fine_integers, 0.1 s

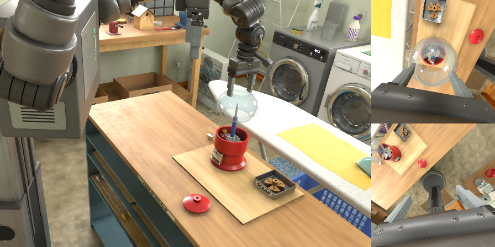R 380 -78 579, 0 0 -100, 0 -100 0, 110. L 608 269 317, 0 0 -100, -87 -49 0, 84. Base. Camera 283 -896 828, 11 87 -49, 99 -7 8
37958,-7755,57890,-31414,9,9,11000,60778,26888,31675,27141,-15798,-63,8357,0,0,0

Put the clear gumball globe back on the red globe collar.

37932,-7734,57914,-31416,10,2,11000,60807,26906,27683,27140,-15798,-28,7847,-10,1,2
